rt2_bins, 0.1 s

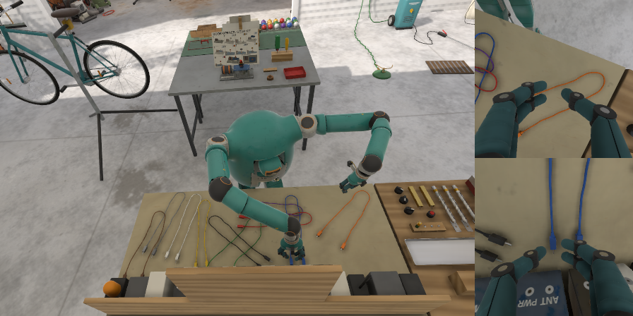R 553 -58 906, 11 2 -99, 32 95 6, 23, tips 0 -21 145, 12 19 146, -12 19 147. L 371 312 995, -22 -5 -97, -2 100 -5, 22, tips 0 20 145, 12 -19 146, -12 -19 146. Base. Camera 926 -302 2038, -66 12 -74, 28 95 -10

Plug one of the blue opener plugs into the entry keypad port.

0 129 128 119 128 128 128 210 128 128 128 128 128 128 128 128 128 128 128 128 128 128 128 211 128 128 128 128 128 128 128 128 128 128 128 128
